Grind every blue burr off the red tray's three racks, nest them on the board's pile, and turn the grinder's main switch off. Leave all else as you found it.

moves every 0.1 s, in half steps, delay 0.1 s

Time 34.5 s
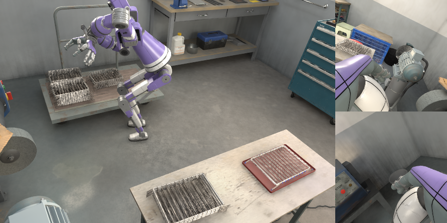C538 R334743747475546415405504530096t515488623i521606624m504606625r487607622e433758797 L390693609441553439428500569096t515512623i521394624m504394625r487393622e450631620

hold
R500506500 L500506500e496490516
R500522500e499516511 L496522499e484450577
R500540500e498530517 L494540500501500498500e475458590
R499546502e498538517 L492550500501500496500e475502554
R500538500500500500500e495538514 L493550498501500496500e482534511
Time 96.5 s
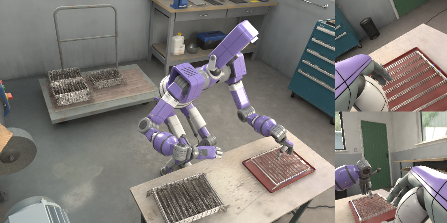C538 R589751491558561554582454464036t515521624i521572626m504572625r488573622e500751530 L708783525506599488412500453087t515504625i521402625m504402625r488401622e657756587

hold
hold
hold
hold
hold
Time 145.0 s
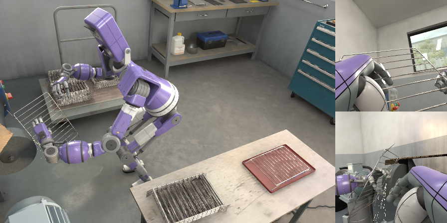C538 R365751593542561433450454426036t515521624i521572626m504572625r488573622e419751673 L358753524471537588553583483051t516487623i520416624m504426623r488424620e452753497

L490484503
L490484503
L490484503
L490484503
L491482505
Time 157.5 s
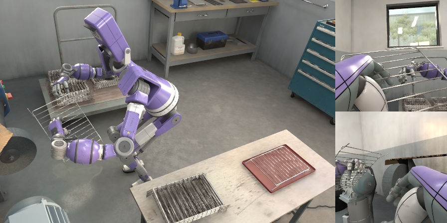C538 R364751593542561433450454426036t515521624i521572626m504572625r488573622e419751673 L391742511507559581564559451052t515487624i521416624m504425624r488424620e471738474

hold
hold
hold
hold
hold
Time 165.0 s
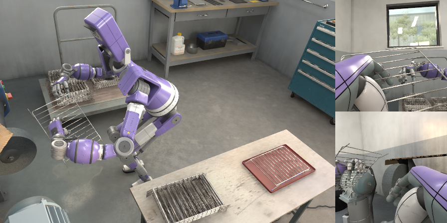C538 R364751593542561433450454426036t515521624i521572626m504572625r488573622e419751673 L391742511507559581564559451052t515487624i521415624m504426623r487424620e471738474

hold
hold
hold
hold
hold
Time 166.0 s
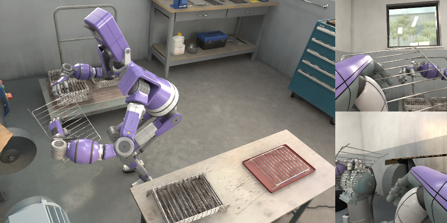C538 R364751593542561433450454426036t515521624i521572626m504572625r488573622e419751673 L391742511507559581564559451052t515487624i521415624m504426623r487424620e471738474

hold
hold
hold
Li499528496m500501500r501503500
hold
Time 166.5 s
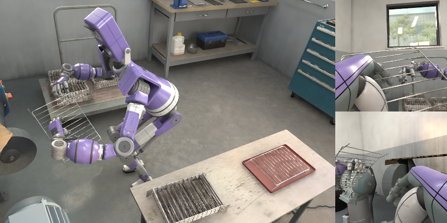C538 R364751593542561433450454426036t515521624i521572626m504572625r488573622e419751673 L391742511507559581564559451052t515487624i521415624m504426623r487424620e471738474

hold
hold
hold
hold
hold
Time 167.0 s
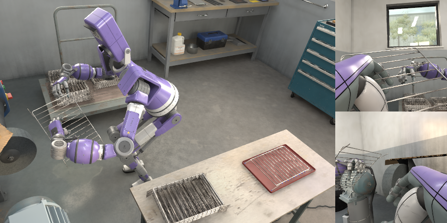C538 R364751593542561433450454426036t515521624i521572626m504572625r488573622e419751673 L391742511507559581564559451052t515487624i521415624m504426623r488424620e471738474

hold
hold
hold
hold
hold
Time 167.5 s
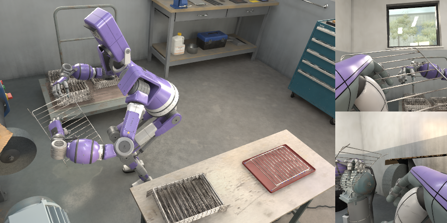C538 R364751593542561433450454426036t515521624i521572626m504572625r488573622e419751673 L391742511507559581564559451052t515487624i521415624m504426623r488424620e471738474

hold
hold
hold
hold
hold
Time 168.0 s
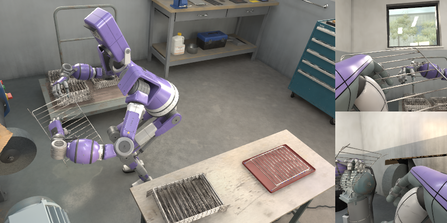C538 R364751593542561433450454426036t515521624i521572626m504572625r488573622e419751673 L391742511507559581564559451052t515487624i521415624m504426623r488424620e471738474

hold
hold
hold
hold
hold
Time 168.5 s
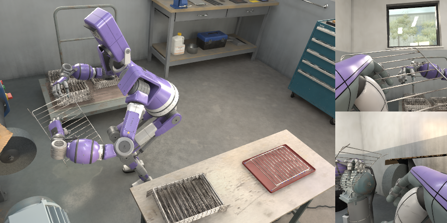C538 R364751593542561433450454426036t515521624i521572626m504572625r488573622e419751673 L391742511507559581564559451052t515487624i521415624m504426623r488424620e471738474

hold
hold
hold
hold
hold
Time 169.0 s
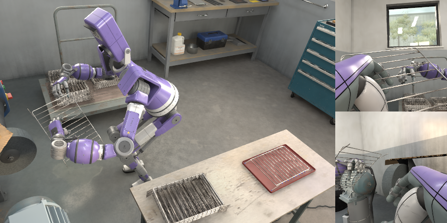C538 R364751593542561433450454426036t515521624i521572626m504572625r488573622e419751673 L391742511507559581564559451052t515487624i521415624m504426623r488424620e471738474

hold
hold
hold
hold
hold
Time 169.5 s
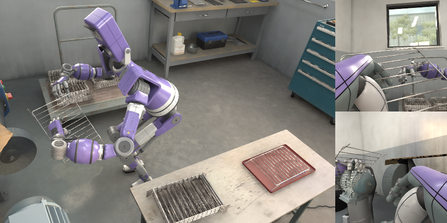C538 R364751593542561433450454426036t515521624i521572626m504572625r488573622e419751673 L391742511507559581564559451052t515487624i521415624m504426623r488424620e471738474

hold
hold
hold
hold
hold
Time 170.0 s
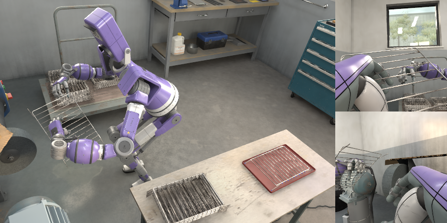C538 R364751593542561433450454426036t515521624i521572626m504572625r488573622e419751673 L391742511507559581564559451052t515487624i521415624m504426623r488424620e471738474

hold
hold
hold
hold
hold
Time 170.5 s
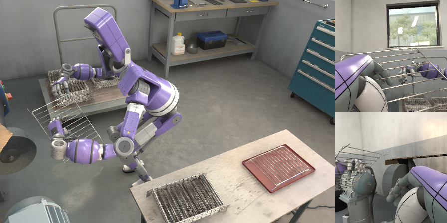C538 R364751593542561433450454426036t515521624i521572626m504572625r488573622e419751673 L391742511507559581564559451052t515487624i521415624m504426623r488424620e471738474

hold
hold
hold
hold
hold
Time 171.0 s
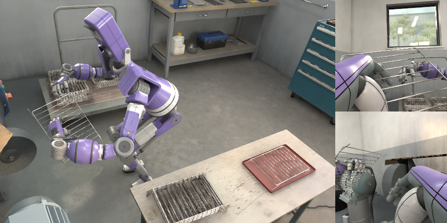C538 R364751593542561433450454426036t515521624i521572626m504572625r488573622e419751673 L391742511507559581564559451052t515487624i521415624m504426623r488424620e471738474

hold
B500501504
B499502512
B498505523
Lt505465493i500528496r499503500 B497507534
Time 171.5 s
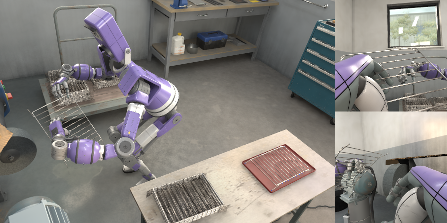C538 R365751591543561434451454426036t515521624i521572626m504572625r488573622e418751672 L392742509506559581565559452052t515487624i521415624m504426623r488424620e473738474

B496509544
B495510553
Lt503465493r500501500 B494512562
B494514569
B493515575
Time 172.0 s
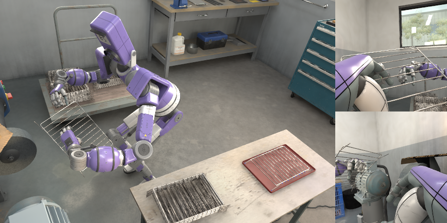C538 R371751568553561442464454419036t515521624i521572626m504572625r488573622e410751657 L411742493493559580572559463052t517487624i521416624m504426623r487424620e497738471

B492515578
B492516581
Lt502465493m500500501r500503500 B492517585
B492517585
B492516584
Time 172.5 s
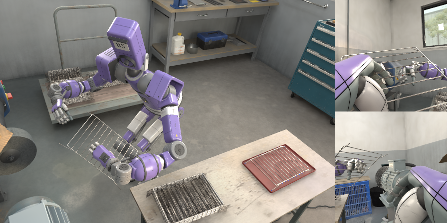C538 R390751532568561459488454412036t515521624i521572626m504572625r488573622e403751629 L450741471470559575579559485052t516487624i521416624m504425624r488424620e538738474

Lm500502499r500502500 B492515582
B492515577
B493514573
B494513565
B495511557
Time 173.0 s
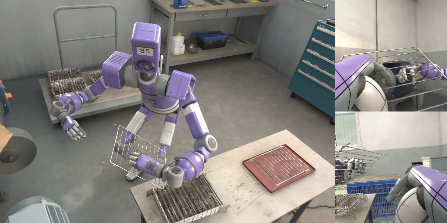C538 R416751506576561478511454412036t515521624i521572626m504572625r488573622e403751600 L490742462452559565580559506052t516487624i521416624m504426624r488424620e577738490

B496510548
B497508539
B497506529
B498503519
hold
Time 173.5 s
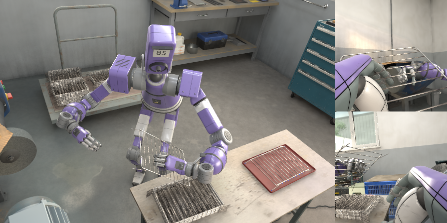C538 R438751490579561493528455415036t515521624i521572626m504572625r488573622e407751583 L519742462440559555578559521052t516487624i521416624m504426624r488424620e597738503

hold
hold
hold
hold
hold
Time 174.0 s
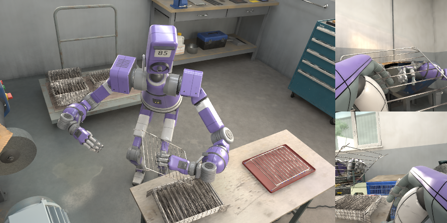C538 R440751490579561494529454416036t515521624i521572626m504572625r488573622e408751582 L521742462440559554578559522052t516487624i521416624m504426624r488424620e598738504

hold
hold
hold
Lt501465493
hold
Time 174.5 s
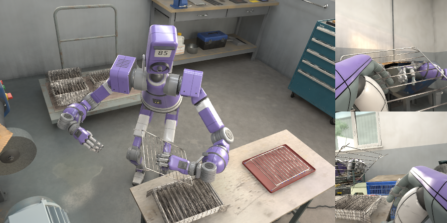C538 R440751490579561494529454416036t515521624i521572626m504572625r488573622e408751582 L521742462440559554578559522052t516487624i521416624m504426624r488424620e598738504

hold
hold
hold
Lt504465493m500501500r500504500
hold
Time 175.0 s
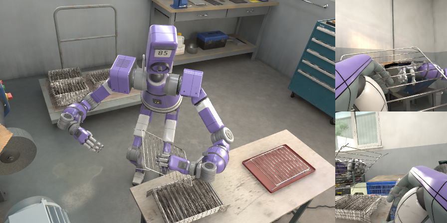C538 R440751490579561494529454416036t515521624i521572626m504572625r488573622e408751582 L521742462440559554578559522052t514487624i521416624m504425624r488423620e598738504

hold
hold
hold
hold
hold
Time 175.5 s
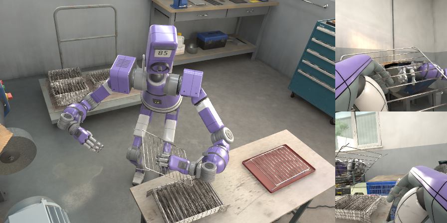C538 R440751490579561494529454416036t515521624i521572626m504572625r488573622e408751582 L521742462440559554578559522052t515487624i521416624m504425624r488424620e598738504

hold
hold
hold
hold
hold
